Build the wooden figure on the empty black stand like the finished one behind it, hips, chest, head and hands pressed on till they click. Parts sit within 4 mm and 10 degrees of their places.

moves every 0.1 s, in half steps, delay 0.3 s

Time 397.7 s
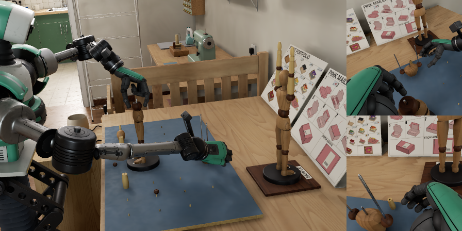C521 R523650546487565575599501516061t515509624i521584626m504585625r487585622l473584611e437598458 L463611567503594466401498484027t515482624i515425626m507456567r490458559l479460554e405576658

Lr500500502
Lr500500502l500500502
Lr500500502
R499500502 L499498502l500500502
R497504510 L496496512
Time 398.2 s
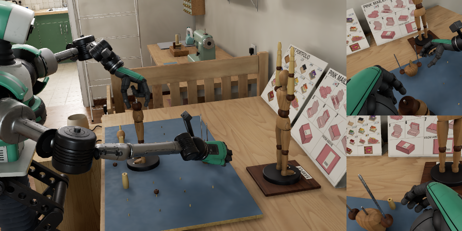C521 R523650546487565575599501516061t515509624i521584626m504585625r487585622l473584611e437598458 L463611567503594466401498484027t515482624i515424626m507457574r490459565l478461558e405576658

R495510522503498499500 L495492522l501500501
R492514545 L494490533
R490516562 L496490538498500499500t500497500i500503500
R488508570 L498500538496504500500t500495500i500506500
R487504563t500503500i500498500m500497500r500497500 L502514535494510499500
R491498547t500505500i500496500m500495500r500495500l499502499 L513538539489518499500t500496500i500504500
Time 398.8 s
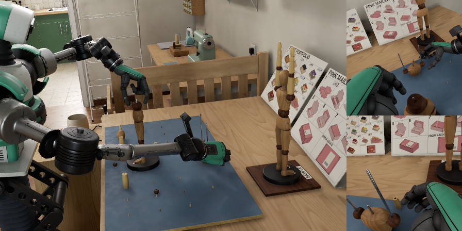C521 R521653554487564576599500517061t515509624i521584626m504585625r487585622l473584611e439600463 L462609572504594466401498484027t515482624i515424626m507457574r490459566l479461560e400576662

R494500528t500505500i500496500m500495500r500495500l499502499 L523562546486524497500t501496499i501505499e443532531
R498500512t500505500i500495500m500495500r500495500l499502498 L534584552483526498500t501489498i502512497m500500498r500500498l500500498
Rt500504500i500495500m500495500r500495500 L538594552483526498500t500501500i500502500m499500501r499500500l500501500
R500500500t500504500i500495500m500495500r500495500 L538598552484526501500t500495499i500505499m499500499r500500499l500500499
Rt500504500i500494500m500495500r500495500l500498499 L541596551484528501500t499504501i498493501m500500502r500500501l500500501
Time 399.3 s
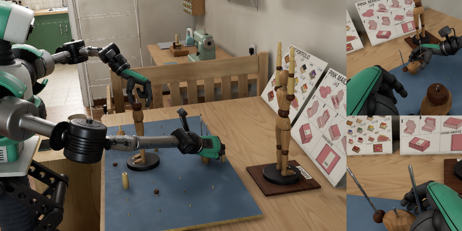C521 R519653564487564575599500517051t515514624i521580626m504580625r488580622l473583611e442597468 L466620582498590457400498500014t516474624i516434625m507457573r490459566l479461559e388583670

Rt500504500i500494500m500495500r500495500l500494500 L541596551481528501500i499495501
Rt500504500i500494500m500495500r500495500l500494500 L537590549484526501500m500500501
Rt500504500i500494500m500495500r500495500l500494500 L525558534489516499500
Rt499499500i500498500m500495500r500495500l500494500e495522497
Rt501516497i500492498m500496499r500495500l500490500e488538493 L500500500
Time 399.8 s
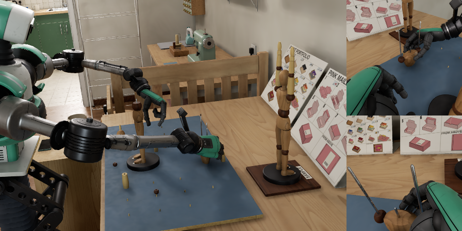C521 R519654564487564575599501517038t516519624i521572626m504572626r488572622l472580609e442597468 L476644595485582445403498523016t515475624i515431625m507457574r490459566l479461560e386594669

Rt503533490i499484495m500493497l500491500e487542495
R497500501t505545482i499477492m500489496e487540500
Rm500488495r500494498e486542501
Rt504542482i499473491m500485495r501493498l500497500e486542504
R499500502e485544508
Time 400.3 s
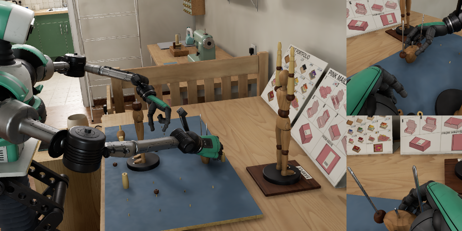C521 R519653564487564575599500517033t516522624i521570626m504571626r487567622l472568609e440605468 L477646596484581444403499526017t515475624i515431626m506457574r490459566l479461560e387596669

R499494502e487532507 L506512510497506501500
R498484499 L516540525494512503500
R493464501501498498500 L522554532492514503500
R486442501 L517544527493512501500
R470422500 L509524516
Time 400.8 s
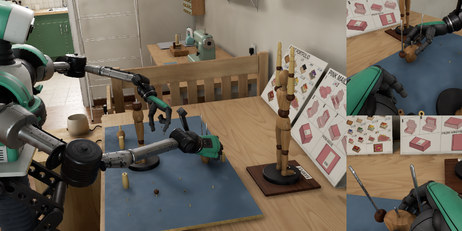C521 R519652564487564575599500517033t516523624i521570626m503571625r488566621l472565609e437613469 L479650598481580443405499530017t515475624i515431626m506457574r490459566l479461560e388598667

R451408499
R439404500501498498500 L500500500500500500500
R434406501499498497500
R432408505
R431410507
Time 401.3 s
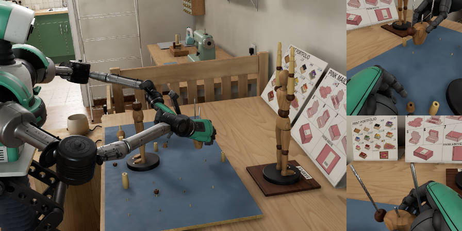C521 R511634564487565575598499518033t516522624i521570626m503570625r488565621l472565609e436605459 L481656602478578442406500535017t515475624i515431626m506457574r490459566l479461560e391603665

R429410506501498498500
R428410507
R427410509
R426410511
R423416509500498500500t502542482m501486495r500495499
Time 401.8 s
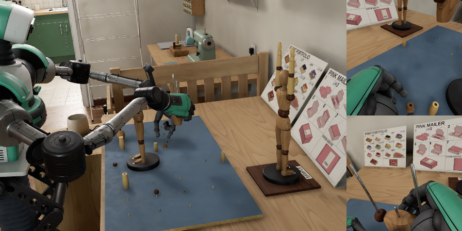C521 R493611565489565575598497518033t517522624i521570626m503570625r488565621l472565609e433598451 L481656602478578442406499535017t515475624i515431626m506457574r490459566l479461560e391603665

R418420509501496498500
R418436506501492498500
R420456501501490498500
R434478497500490500500
R453494495500492500500
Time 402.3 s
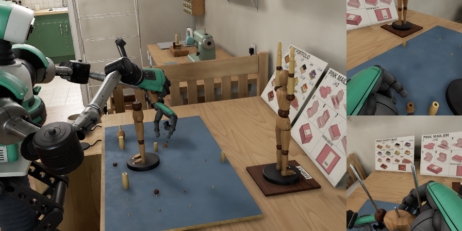C521 R474592567488565575598496520033t516522624i521570626m504570625r487565622l472565609e432591448 L481656602478578442406499535017t515475624i515431626m506457574r490459566l479461560e391603665

R475500496
hold
R498500499500498500500
hold
Rt501542482r501494498
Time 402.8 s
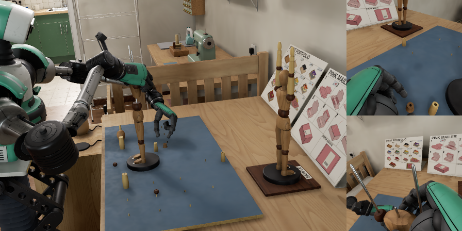C521 R463589566484565574597495525033t516522624i521570626m504570625r487565622l472565609e430590445 L481656602478578442406499535017t515475624i515431626m506457574r490459566l479461560e391603665

hold
R500502500498500504500
R500506500497502505500
R498510499
R498514499
